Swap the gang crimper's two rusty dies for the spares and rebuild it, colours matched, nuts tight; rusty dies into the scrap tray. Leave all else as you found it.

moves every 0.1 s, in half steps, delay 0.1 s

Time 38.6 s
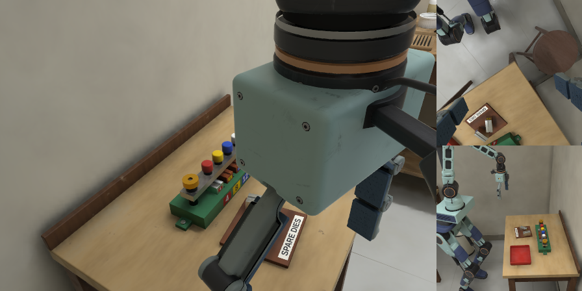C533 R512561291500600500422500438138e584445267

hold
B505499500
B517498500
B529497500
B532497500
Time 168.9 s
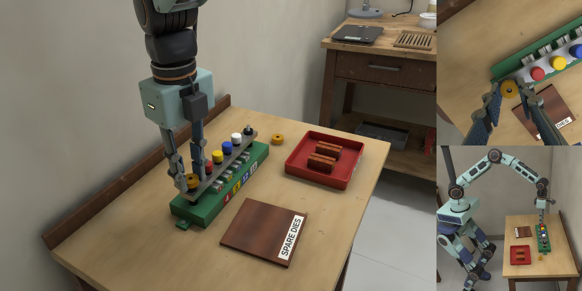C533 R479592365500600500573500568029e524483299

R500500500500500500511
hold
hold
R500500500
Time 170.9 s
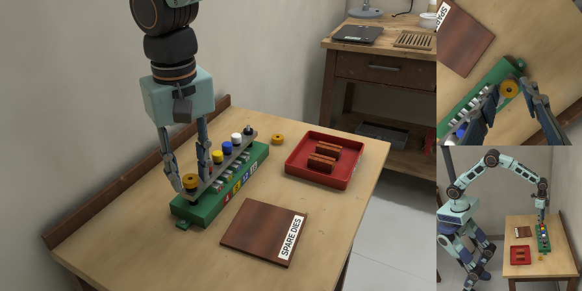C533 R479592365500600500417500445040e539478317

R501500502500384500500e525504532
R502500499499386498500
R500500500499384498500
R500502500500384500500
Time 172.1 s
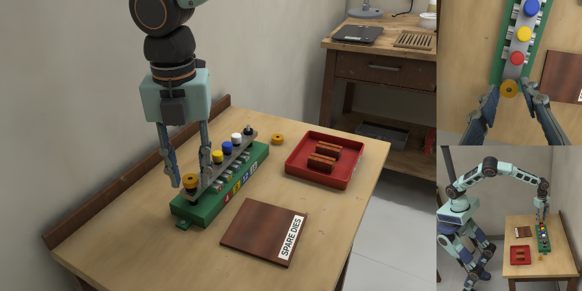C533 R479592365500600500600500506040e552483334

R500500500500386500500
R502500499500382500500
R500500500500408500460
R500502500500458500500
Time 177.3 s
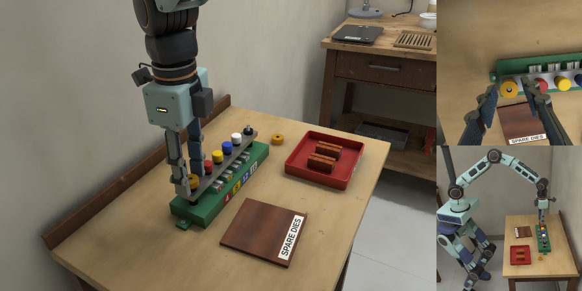C533 R479592365500600499538501592044e527482302

R515450518500456500500
R531452536500436500500
R547458558500416500500
R560470573500404500500
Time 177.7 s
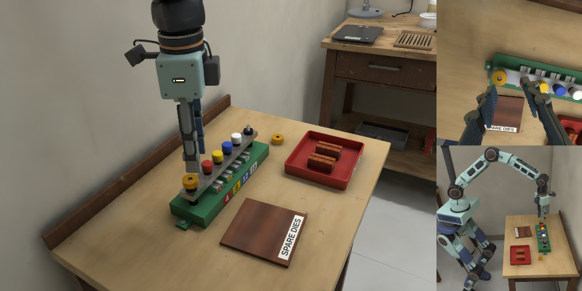C533 R483582370500600500500500600044e532477305

R565482582500400500500
R568492583500396500500
R567500581500398500500
R568508583500396500500
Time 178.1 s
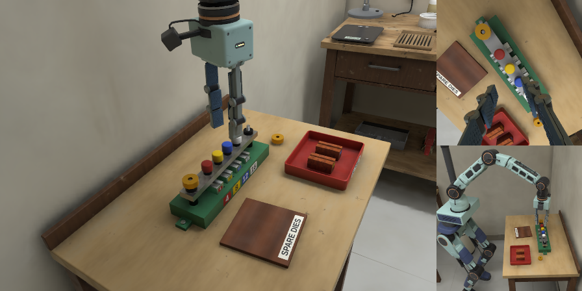C533 R498578388500600500431500573044e541476317

R568516583500398500500
R567522581500398500500
R565530580500396500500
R559540575502398499500
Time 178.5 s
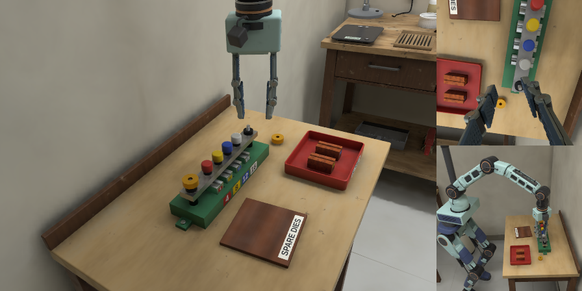C533 R512582405500600499400500505044e551482331

R557554569503398501500
R549562559501402502500
R535562543500416500500
R520558527502434499500
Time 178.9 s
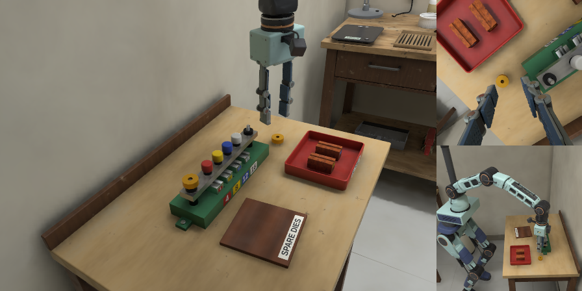C533 R524594420500600499423499436044e560493344

R508546512502452499500
R504536505500464500500
R501520502500480500500
hold
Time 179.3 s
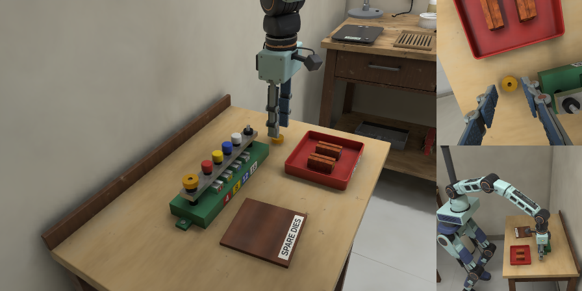C533 R526603422500600499448499414044e562501349

hold
hold
R498516501
R498530501
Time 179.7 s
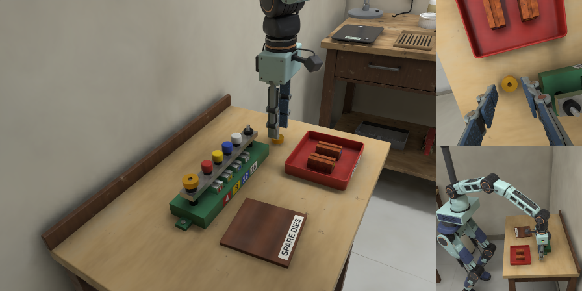C533 R526604422500600499449500414044e562501349

R498534501
R498526501
R500516500
R500506500
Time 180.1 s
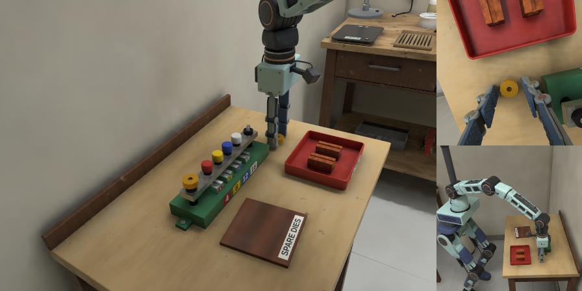C533 R526610422500600499449499414044e561505350

hold
R500498500500500500460
R500500500500500500460
R500500500500500500460
R500500500500500500464
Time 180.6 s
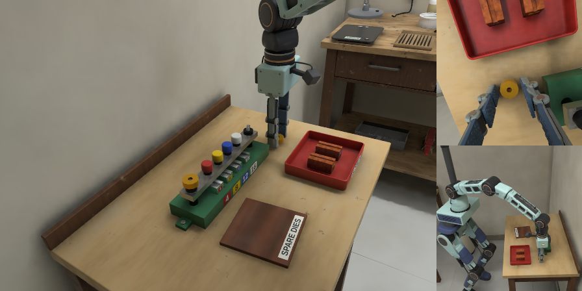C533 R526610422500600499449500414036e561505350

hold
hold
hold
hold
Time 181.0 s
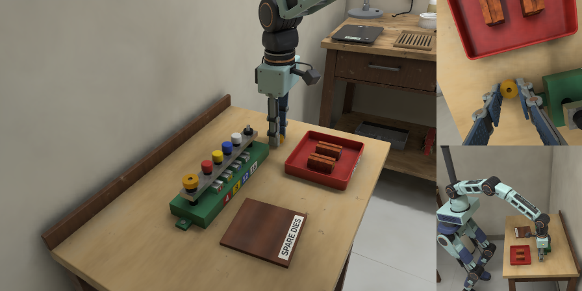C533 R526610422500600499449500414027e561505350

R497480499501460502500
R494460496501420502500
R491448492500398500500
R486446490499388498500
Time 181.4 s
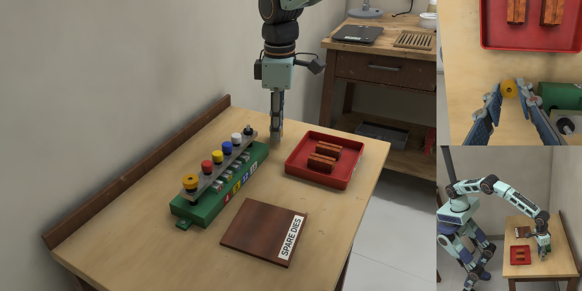C533 R525605422500600500485500401027e563502350

R480448485499384498500
R478448484500382500500
R475454481498384501500
R470454479498382501500
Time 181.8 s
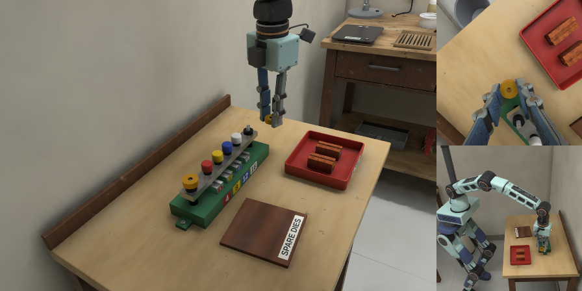C533 R520594419500600500566500425027e566496348

R465458478500382500500
R465462476500382500500
R461472473500386500500
R461486473498392501500
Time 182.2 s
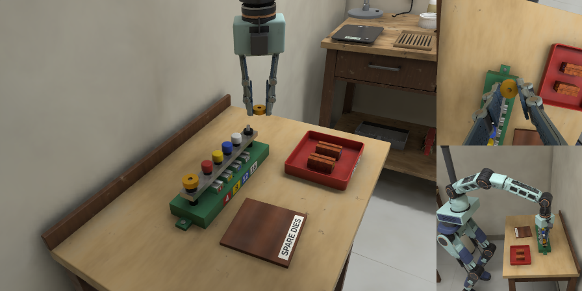C533 R513585414500600500600500503027e567493347

R470506480498406501500
R484520489500426500500e506516511
R492516496500458500500
R497506499
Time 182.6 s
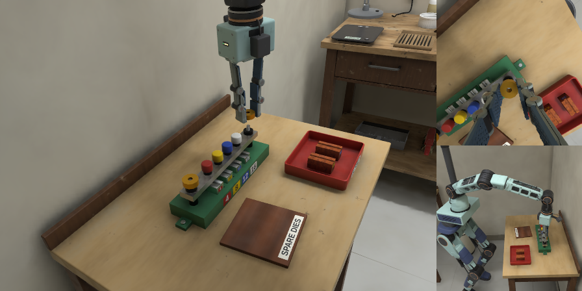C533 R508586410500600500579500561027e567495348

R500500500500498500500
hold
R502500499
R502510499
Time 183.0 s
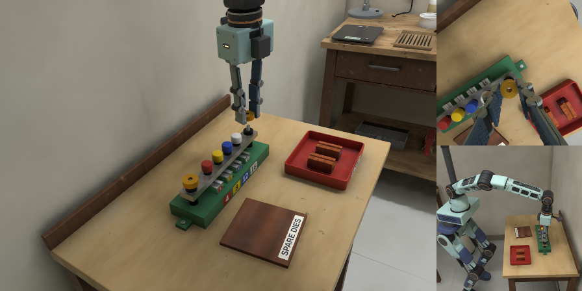C533 R507587410500600500577500564027e567495348

R502516499
R500518500
R500514500
R500512500
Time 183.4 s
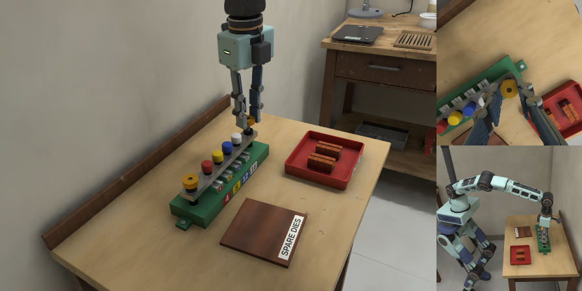C533 R508590410500600500577500563027e567496348

R500510500
R500506500
R500502500
hold
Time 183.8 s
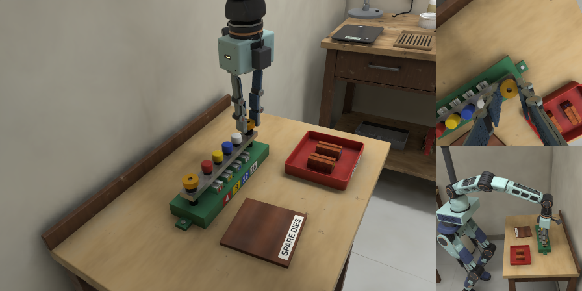C533 R508592409500600500577500563027e567497349

hold
R500500500500548500500
R500500500500596500500
R500500500500614500500
R500500500500616500500
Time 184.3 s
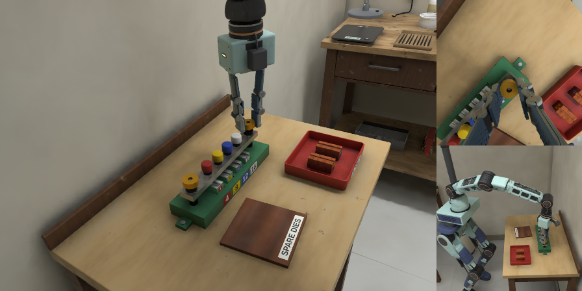C533 R508592409500600499594500533027e565496348

R501500502502616499500
R501500502502616499500
R503500501500616500500
R503500501502618499500
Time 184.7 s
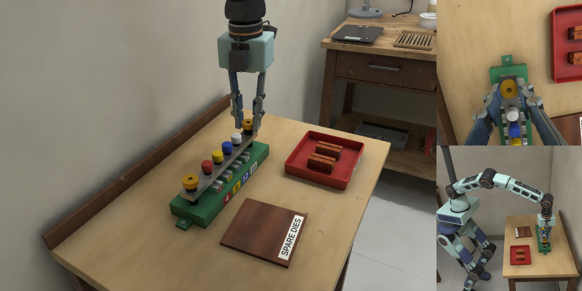C533 R507592409500600499586500450027e562494345

R503500501502618499500
R503500501500616500500
R502500499502616499500
R502500499501616497500
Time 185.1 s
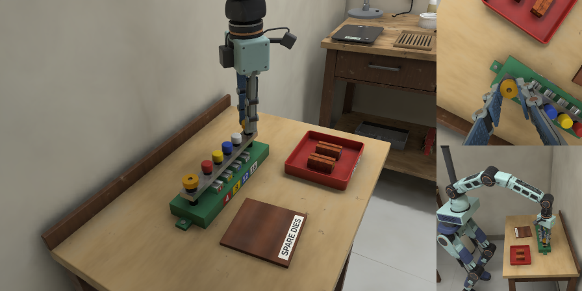C533 R507592410499600499516499401027e558493343

R504500499499618498500
R504500499500616500500
R504500499499616498500
R504500499499618498500
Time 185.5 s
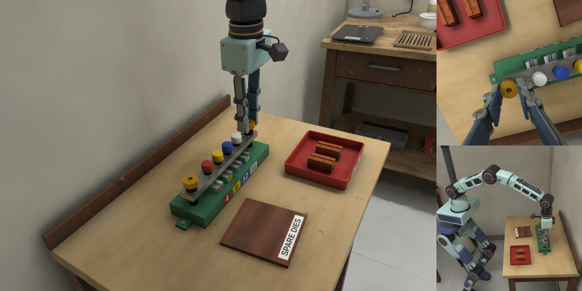C533 R507592410499600500436499424027e554492340

R504500499499616498500
R501500497499618498500
R501500497500618500500
R501500497500616500500
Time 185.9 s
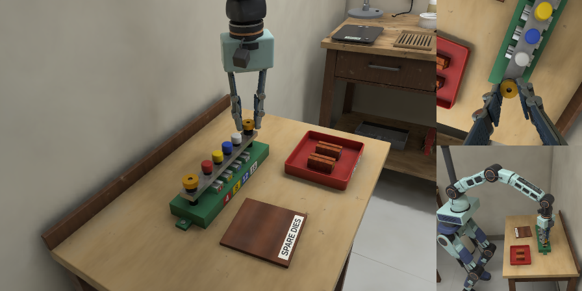C533 R507592410500600500400500502027e549492337

R501500497499616498500
R501500497500616500500
R502500499500616500500
R502500499498616501500
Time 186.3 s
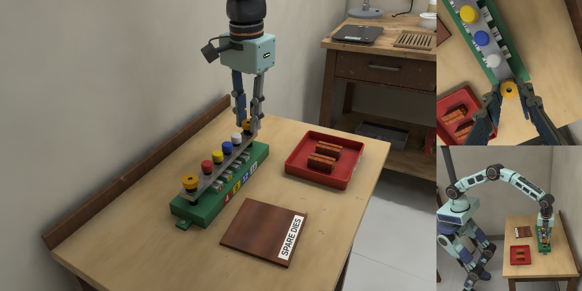C533 R508592410500600500437500577027e545493335

R500500500500616500500
R500500500500616500500
R500500500500618500500
R500500500500616500500
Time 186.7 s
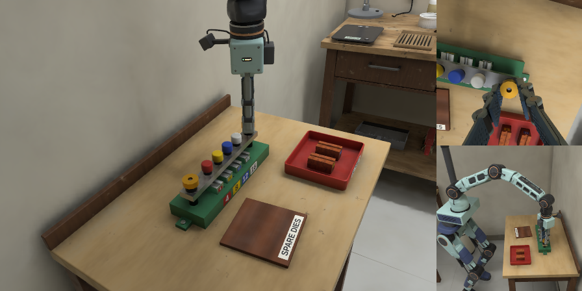C533 R508592410500600500518500598027e541495332

R500500500500616500500
R501500502498608501500
R501500502500568500500
hold
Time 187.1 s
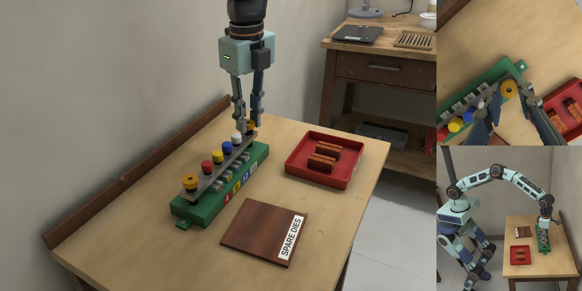C533 R507592409500600500586500551027e537497330

R501500502500504500500
hold
hold
R501500502500498500513
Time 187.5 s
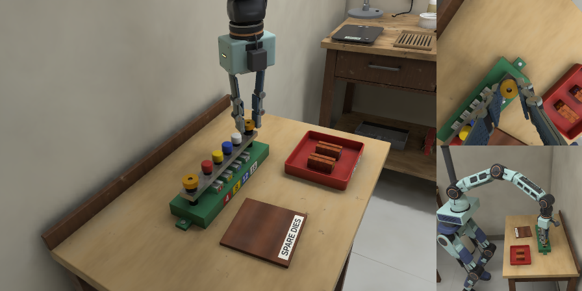C533 R507592409500600500591500541027e536497330

hold
hold
hold
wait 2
R499500498500492500500
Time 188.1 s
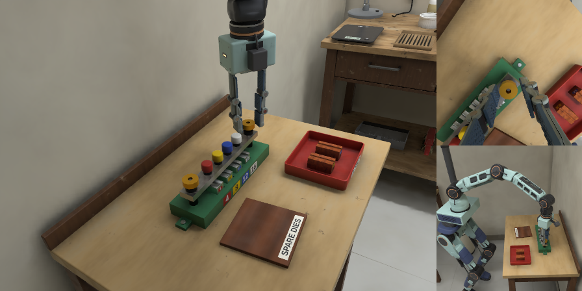C533 R508592410500600500591500541040e537497330

R499500498500452500500
R500500500500408500500
R501500502500386500500
R500498500500384500500
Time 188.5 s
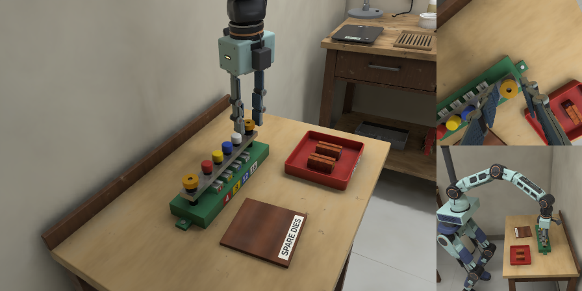C533 R507592409500600500571500570040e538496331

R499498498500384500500
R500500500500384500500
R500500500500382500500
R500500500500384500500
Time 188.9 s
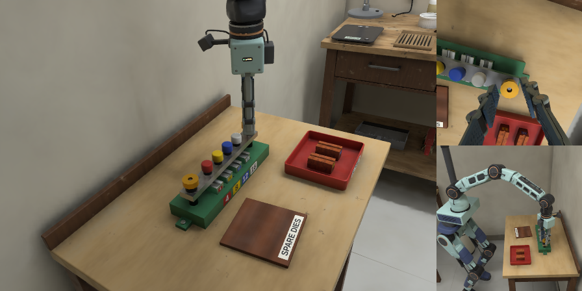C533 R507592409500600500492500600040e542494333

R500500500498384501500
R500500500498382501500
R500500500500384500500
R500500500500384500500
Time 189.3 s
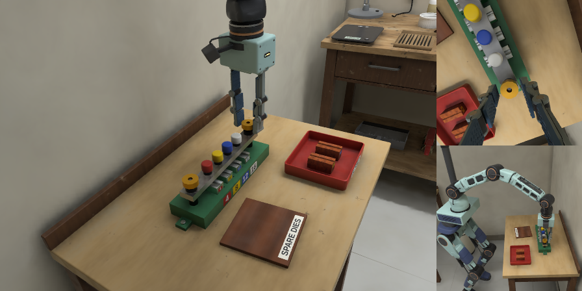C533 R508592410500600499419500558040e546493336

R500500500500384500500
R500500500500384500500
R500498500500382500500
R500500500500382500500
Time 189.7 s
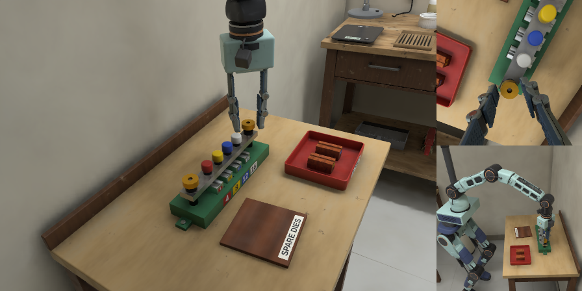C533 R507592410500600500403500476040e550492338

R500500500500384500500
R500500500500384500500
R500500500498384501500
R500500500498382501500
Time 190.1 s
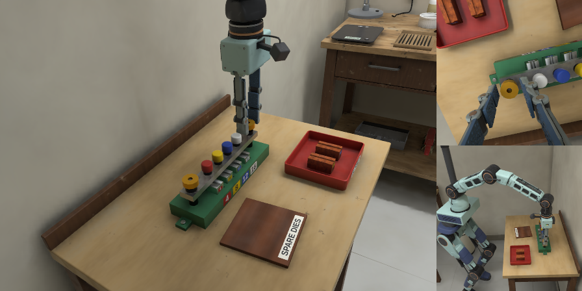C533 R508592410500600500457500410040e555492341

R500500500500384500500
R500500500500384500500
R499500498500384500500
R500500500500384500500
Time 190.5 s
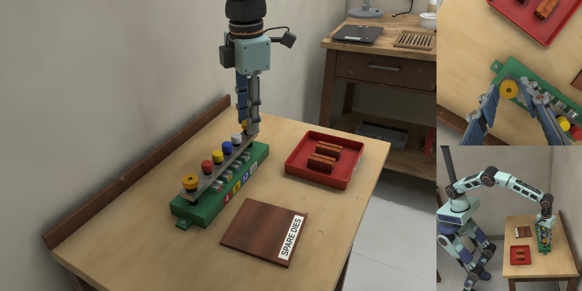C533 R507592410500600499542500409040e559493344

R500500500500384500500
R500500500500386500500
R500500500500384500500
R500500500500382500500
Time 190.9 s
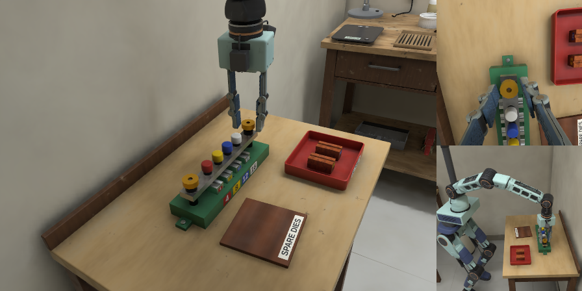C533 R508592410500600500596500473040e563495346

R500500500500384500500
R500500500500392500460
R500500500500434500500
R498500501500476500500
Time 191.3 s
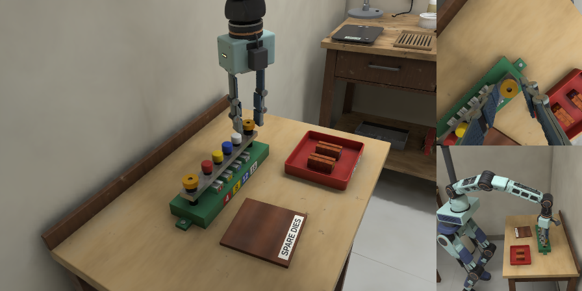C533 R508592410500600500583500555040e566496348

hold
hold
hold
R500500500500508500500
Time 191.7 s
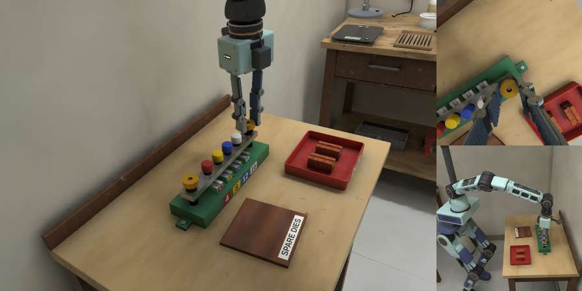C533 R508592410500600500577500564029e567497349

R500500500500548500500
R500500500500592500500
R500500500500614500500
R500500500500618500500
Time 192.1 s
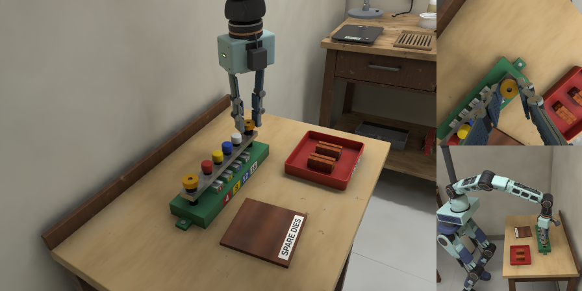C533 R508592410500600500594500534029e565496348

R500500500500616500500
R500500500500618500500
R500500500502616499500
R500500500502618499500
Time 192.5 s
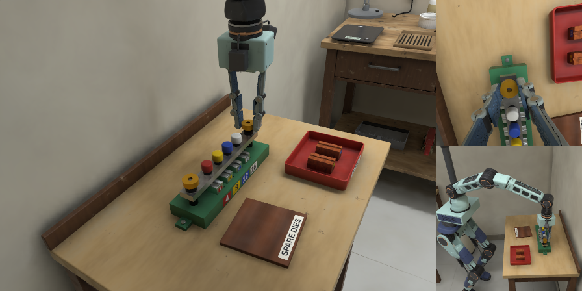C533 R507592410500600499586500449029e561494345

R502500499500616500500
R502500499500616500500
R502500499500618500500
R502500499502618499500
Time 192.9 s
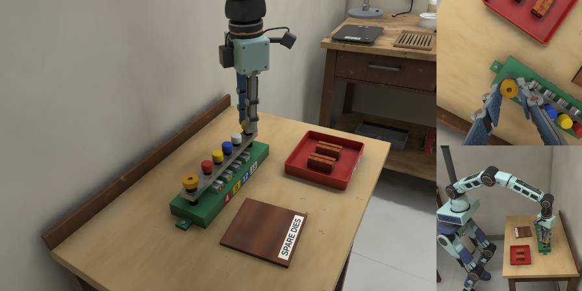C533 R507592410500600499517499401029e557493343

R502500499502616499500
R502500499499614498500
R502500499499616498500
R502500499500618500500
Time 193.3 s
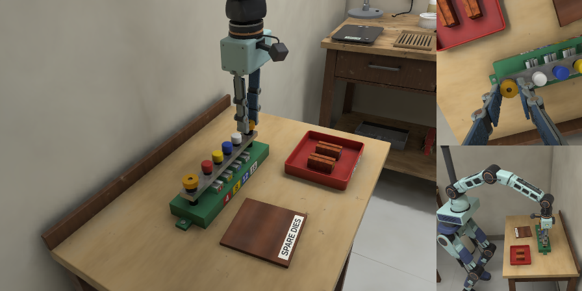C533 R507592410500600500435499424029e553492340

R502500499500616500500
R502500499499616498500
R502500499499616498500
R502500499500616500500
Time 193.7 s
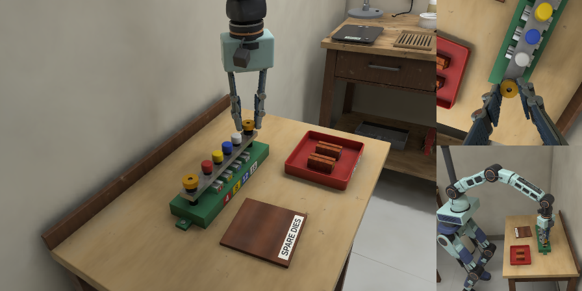C533 R507592410500600499400500501029e549493337

R502500499500616500500
R500500500499616498500
R500500500499616498500
R500500500499616498500
